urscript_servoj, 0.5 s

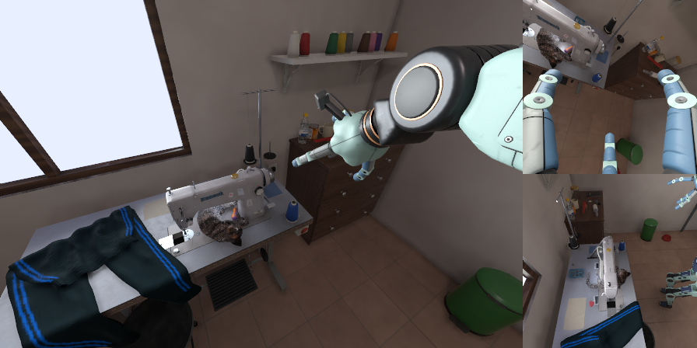R joints -3 -27 113 -1 38 78, 423 19 541, 74 3 -68, 20 -97 17, 142, tips 0 -82 147, 71 41 147, -71 41 147. Torso joints 249. Base. Camera 62 203 755, 80 -6 -59, -8 -100 0
servoj([-0.0534, -0.4672, 1.9652, -0.0239, 0.6553, 1.3584])
rq_move(0)
set_thumb([0.000, -0.082, 0.147])
set_index([0.071, 0.041, 0.147])
set_middle([-0.071, 0.041, 0.147])
set_torso([0.249])
set_base([0.000, 0.000, 0.0000])

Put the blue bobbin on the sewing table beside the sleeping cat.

servoj([-0.0201, -0.4274, 1.9880, 0.0392, 0.6248, 1.0174])
rq_move(33)
set_thumb([0.000, -0.070, 0.147])
set_index([0.061, 0.035, 0.147])
set_middle([-0.061, 0.035, 0.147])
